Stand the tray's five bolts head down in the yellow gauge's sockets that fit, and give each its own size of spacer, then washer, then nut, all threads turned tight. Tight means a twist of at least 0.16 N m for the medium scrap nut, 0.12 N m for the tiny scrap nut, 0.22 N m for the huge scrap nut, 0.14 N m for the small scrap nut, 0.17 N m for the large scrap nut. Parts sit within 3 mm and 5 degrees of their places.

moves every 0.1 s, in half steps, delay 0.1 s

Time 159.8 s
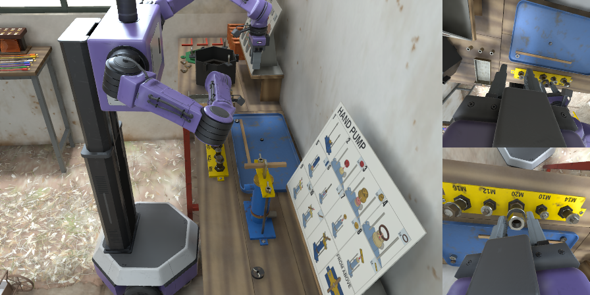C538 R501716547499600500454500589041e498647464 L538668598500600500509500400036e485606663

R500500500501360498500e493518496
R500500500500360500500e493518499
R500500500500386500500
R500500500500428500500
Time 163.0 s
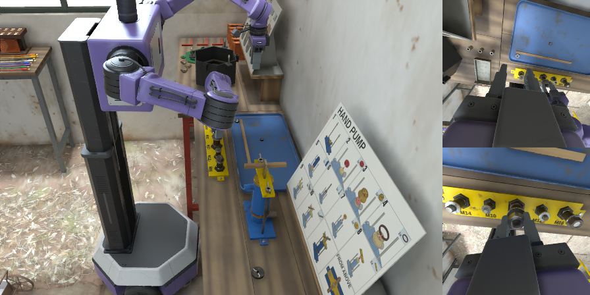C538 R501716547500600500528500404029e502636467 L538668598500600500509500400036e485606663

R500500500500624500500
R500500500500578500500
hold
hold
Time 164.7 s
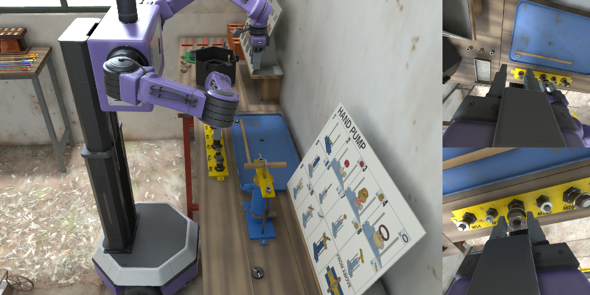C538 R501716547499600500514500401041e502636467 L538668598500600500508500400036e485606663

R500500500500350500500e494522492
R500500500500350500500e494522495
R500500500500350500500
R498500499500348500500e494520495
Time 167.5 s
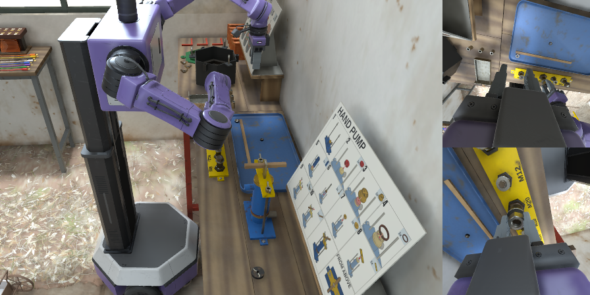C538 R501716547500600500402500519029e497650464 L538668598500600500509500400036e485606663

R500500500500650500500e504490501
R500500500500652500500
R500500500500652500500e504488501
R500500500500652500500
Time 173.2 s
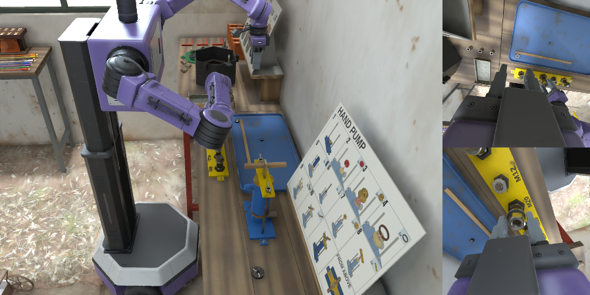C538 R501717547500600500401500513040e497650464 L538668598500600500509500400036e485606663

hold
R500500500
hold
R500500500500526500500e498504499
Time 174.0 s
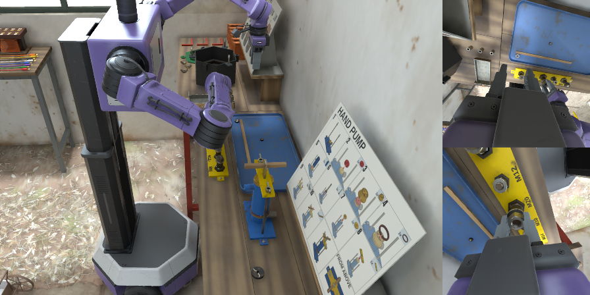C538 R501717547499600500404500529029e497650464 L538668598500600500509500400036e485606663

R500500500500650500500e506484502
R500500500500652500500e504486501
R500500500498652499500e505488504
R500500500498652499500
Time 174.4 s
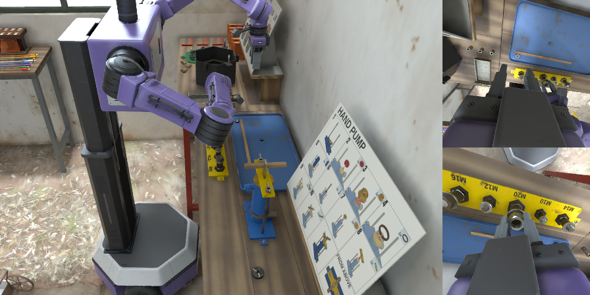C538 R501717547499600500459500591029e498648464 L538668598500600500509500400036e485606663

R500500500500652500500e506486502
R500500500500652500500e506486502
R500500500500652500500e505488504
R500500500500652500500e505486504
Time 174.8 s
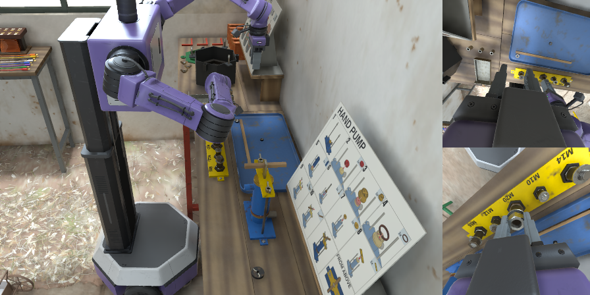C538 R501717547500600500544500590029e499645465 L538668598500600500508500400036e485606663

R500500500500652500500
R500500500500652500500e506484505
R500500500500650500500e506482505
R500500500500650500500e505486504
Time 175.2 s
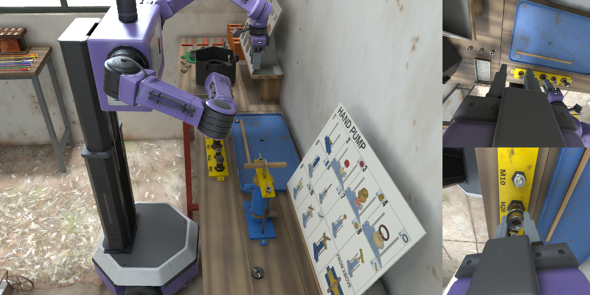C538 R501717547500600500597500524029e500642465 L538668598500600500509500400036e485606663

R500500500500652500500e505486504
R500500500500652500500
R500500500500652500500e505486507
R500500500500652500500
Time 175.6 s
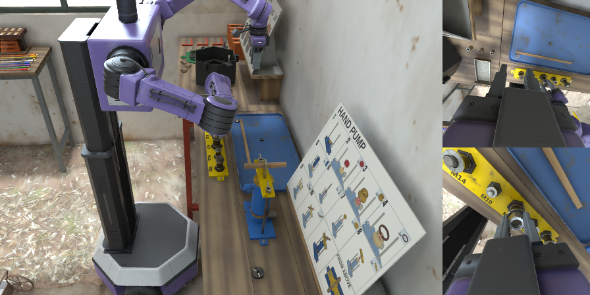C538 R501717547500600500581500441029e501640466 L538668598500600500509500400036e485606663

R500500500500652500500e503488503
R500500500500652500500
R500500500500652500500e503488503
R500500500500626500500
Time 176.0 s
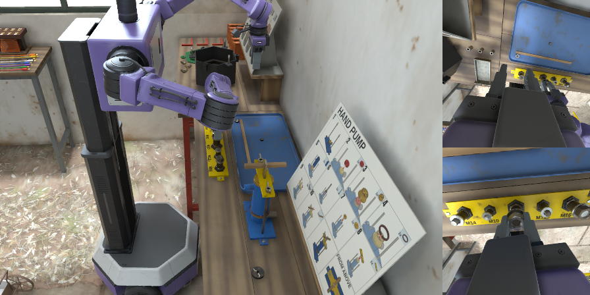C538 R501717547500600500507500400029e502637467 L538668598500600500509500400036e485606663

R500500500500578500500
hold
hold
hold
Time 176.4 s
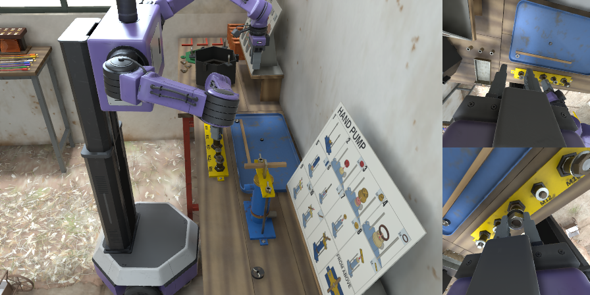C538 R501717547500600500454499411029e502635468 L538668598500600500508500400036e485606663

R500500500500502500500
hold
hold
R500500500500500500511
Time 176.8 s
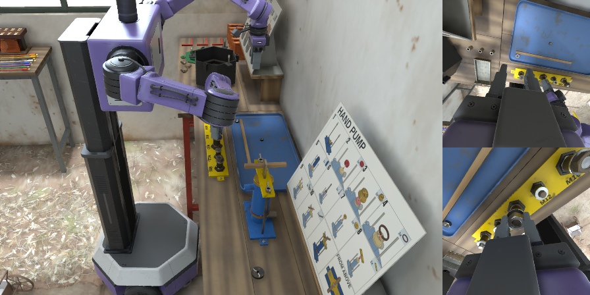C538 R501717547500600500452499412029e502635468 L538668598500600500509500400036e485606663

hold
hold
hold
R500500500500492500500
R500500500500452500500
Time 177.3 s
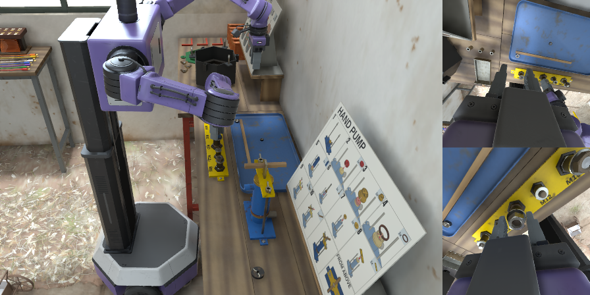C538 R501717547500600500453499412040e502635468 L538668598500600500509500400036e485606663

R500500500500404500500e497512495
R500500500500368500500e495518490
R498500499500354500500e494522492
R500500500500350500500e495518490
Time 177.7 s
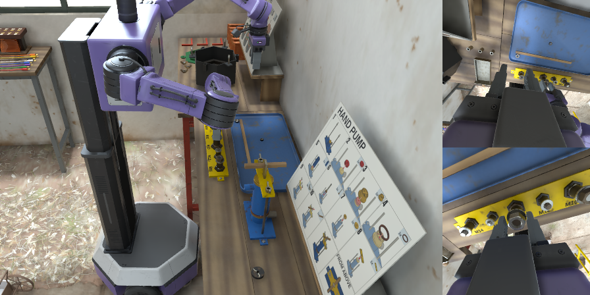C538 R501717547500600500504500400040e502636467 L538668598500600500509500400036e485606663

R500500500500350500500e495518493
R500500500500348500500e495518493
R500498500500348500500e494520495
R500500500500348500500
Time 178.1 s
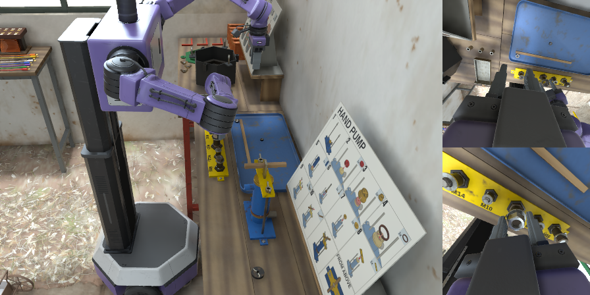C538 R501717547500600500579500438040e501640466 L538668598500600500509500400036e485606663

R500498500500350500500e495514496
R500500500500350500500e495514496
R500500500500348500500e494518495
R500500500500348500500e494518498
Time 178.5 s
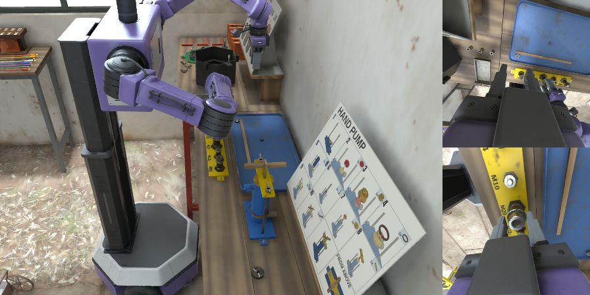C538 R501717547500600500598500520040e500642465 L538668598500600500509500400036e485606663

R500500500500348500500
R498500499500350500500e494516498
R500500500501350498500e493520496
R500500500500348500500
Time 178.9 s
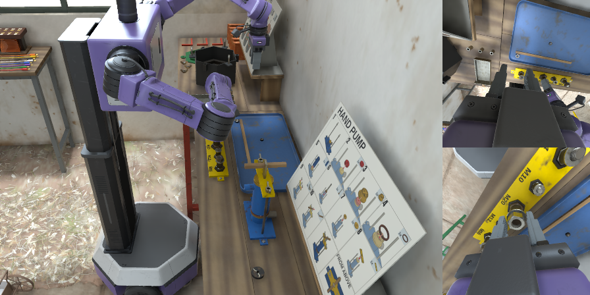C538 R501717547499600500547500588040e499644465 L538668598500600500509500400036e485606663

R501500498501348498500e494516498
R500500500500348500500e494516498
R498500499500350500500
R500498500500348500500e494516498
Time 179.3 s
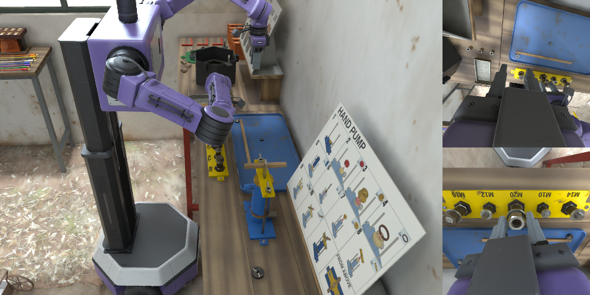C538 R501717547500600500463500593040e498647464 L538668598500600500509500400036e485606663

R500500500500348500500
R500500500500348500500e493518496
R500500500500356500500
R500500500500398500500e493514496
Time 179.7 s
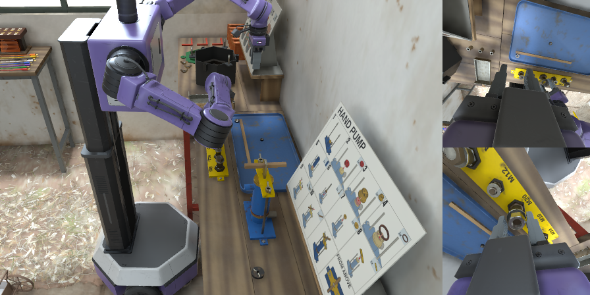C538 R501717547500600500405500531040e498650464 L538668598500600500509500400036e485606663

R500500500500444500460
hold
hold
hold
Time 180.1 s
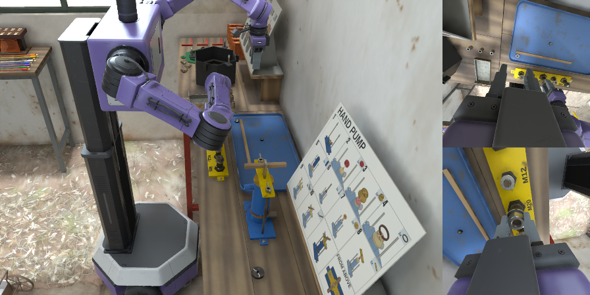C538 R501717547500600500400500497029e497651464 L538668598500600500508500400036e485606663

R500500500500508500500
R500500500500548500500
R500500500500596500500e504490498
R500500500500632500500
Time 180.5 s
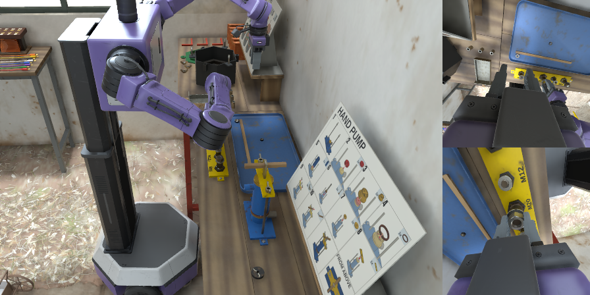C538 R501717547500600500401500510029e497651464 L538668598500600500509500400036e485606663

R500500500500646500500e504490501
R500500500500650500500
R500500500500650500500e504490501
R500500500500652500500e504488501
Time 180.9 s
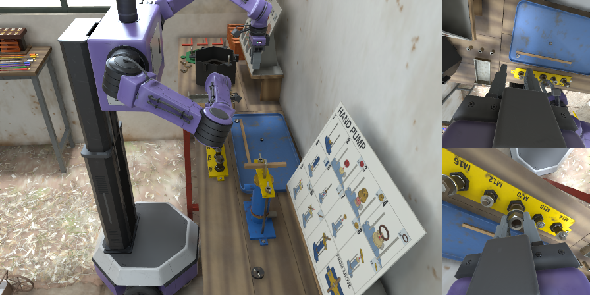C538 R501717547499600500432500573029e498649464 L538668598500600500509500400036e485606663

R500500500500652500500e504488501
R500500500498652499500e506486502
R500500500498652499500
R500500500500652500500e505486504
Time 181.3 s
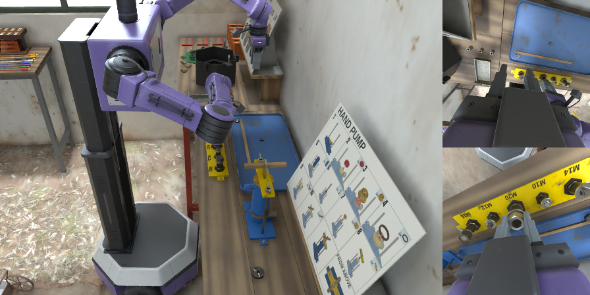C538 R501717547500600500523500597029e499646465 L538668598500600500509500400036e485606663

R500500500500652500500e504486501
R500500500500652500500e504486501
R500500500500652500500e505488504
R500500500500650500500
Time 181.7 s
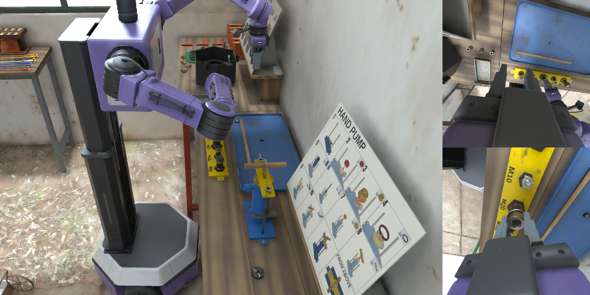C538 R501717547500600500589500545029e500644465 L538668598500600500508500400036e485606663

R500500500500652500500e505486504
R500500500500652500500
R500500500500652500500e505486507
R500500500500652500500e505486507
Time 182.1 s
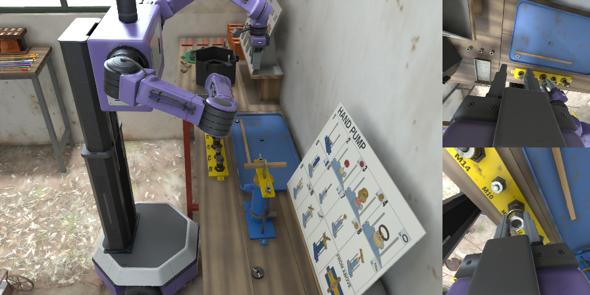C538 R501717547500600500592500460029e501641466 L538668598500600500509500400036e485606663

R500500500500650500500
R500500500500652500500e505484507
R500500500500652500500
R500500500500652500500e503488505
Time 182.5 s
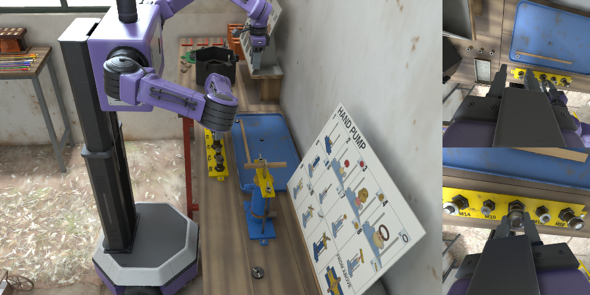C538 R501717547500600500529500404029e502638467 L538668598500600500509500400036e485606663

R500500500500644500500
R500500500500602500500
R500500500500556500500
hold
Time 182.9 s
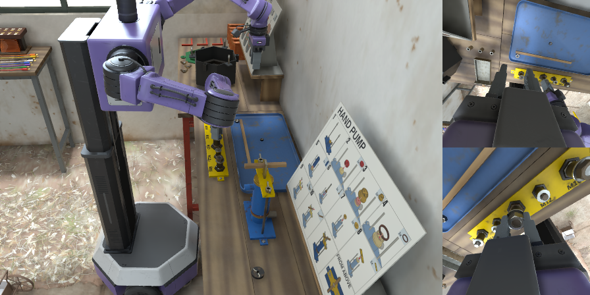C538 R501717547500600500457500410029e502635468 L538668598500600500508500400036e485606663

hold
hold
hold
R500500500500500500511
hold
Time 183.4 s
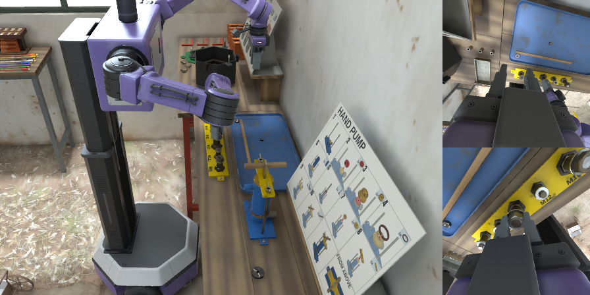C538 R501717547500600500453500412029e502635468 L538668598500600500509500400036e485606663

hold
hold
R500500500500476500500e498508496
R500500500500434500500
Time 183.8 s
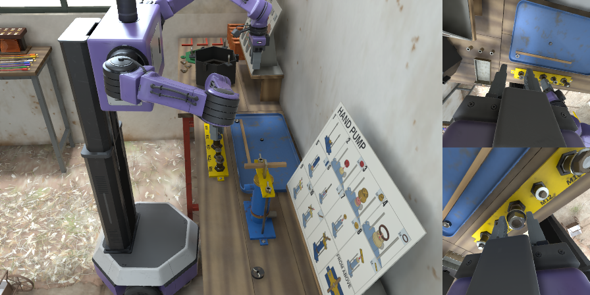C538 R501717547500600500453500412040e502635468 L538668598500600500509500400036e485606663

R500500500500396500500e495518493
R500500500500374500500
R500500500500368500500e495518493
R500500500500364500500e495518493
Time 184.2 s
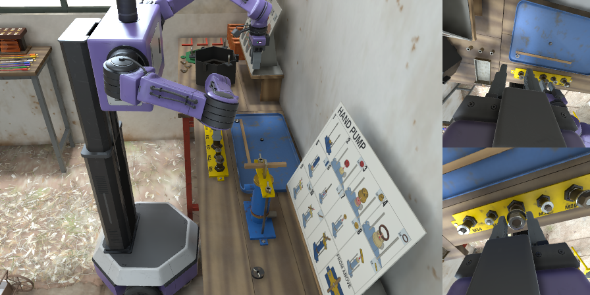C538 R501717547500600500508500400040e502637467 L538668598500600500509500400036e485606663

R498500499500364500500e494520492
R500498500500364500500
R500500500500364500500e495516496
R500500500500364500500
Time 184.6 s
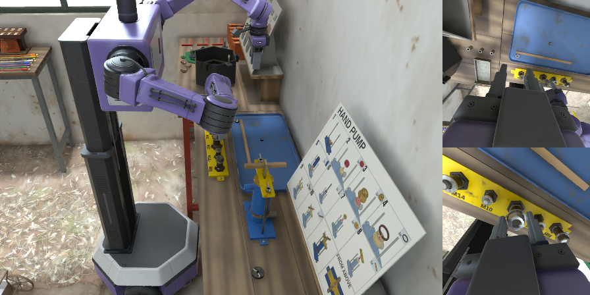C538 R501717547500600500576500435040e501640466 L538668598500600500509500400036e485606663

R500500500500364500500e494520495
R500500500498364499500
R498500499498364499500e494518498
R500500500500364500500
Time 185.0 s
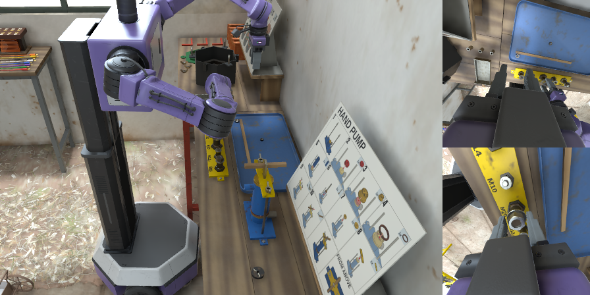C538 R501717547500600500600500508040e500642465 L538668598500600500509500400036e485606663

R500500500500364500500e494518495
R500500500500364500500
R500500500500388500500e495514496
R500500500500428500500
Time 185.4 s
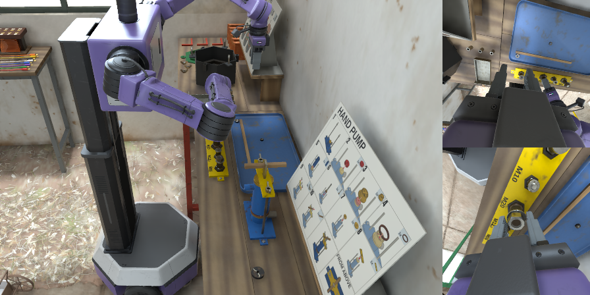C538 R501717547500600500565500576040e500644465 L538668598500600500508500400036e485606663

R500500500500468500460
hold
hold
hold
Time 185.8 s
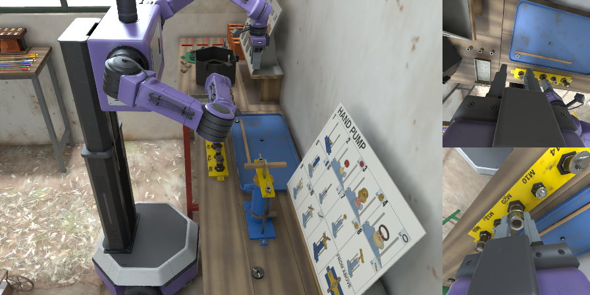C538 R501717547500600500547500588029e499645465 L538668598500600500509500400036e485606663

R500500500500524500500
R500500500500564500500e502496501
R500500500500600500500
R500500500500622500500e503490503
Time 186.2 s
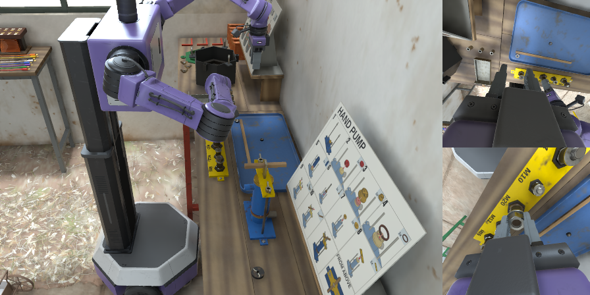C538 R501717547500600500564500577029e499645465 L538668598500600500509500400036e485606663

R500500500500628500500
R500500500500630500500e504486501
R500500500500632500500e505488504
R500500500500632500500
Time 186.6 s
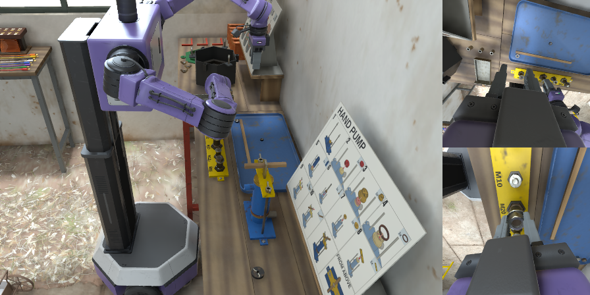C538 R501718547500600500599500515029e500643465 L538668598500600500508500400036e485606663

R500500500500632500500e505488504
R500500500500632500500
R500500500500632500500e503490503
R500500500502632501500
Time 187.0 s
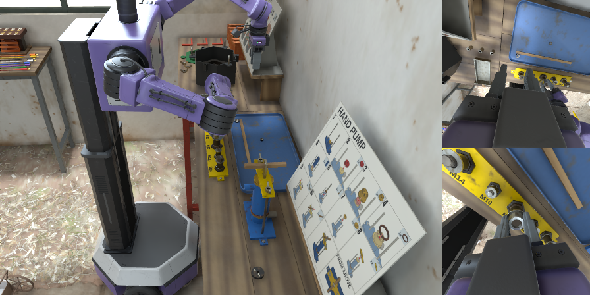C538 R501718547500600500582500442029e501640466 L538668598500600500509500400036e485606663

R500500500502632501500e502492501
R500500500502632501500
R500500500500608500500e502494501
R500500500500568500500
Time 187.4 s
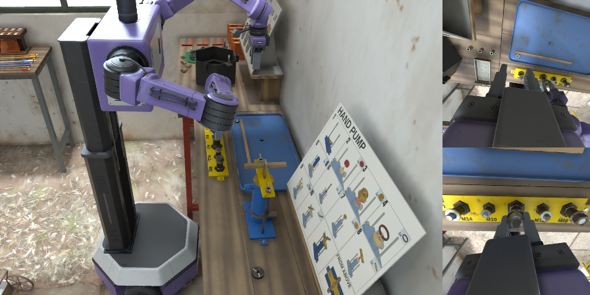C538 R501718547500600500529500404029e502638467 L538668598500600500508500400036e485606663

R500500500500536500500
hold
hold
hold
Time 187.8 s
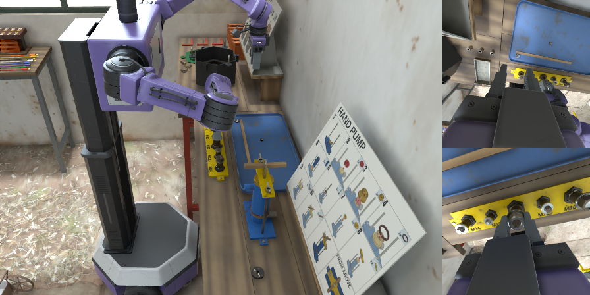C538 R501718547500600500501500400031e502638467 L538668598500600500509500400036e485606663

R500500500500504500510
hold
hold
hold
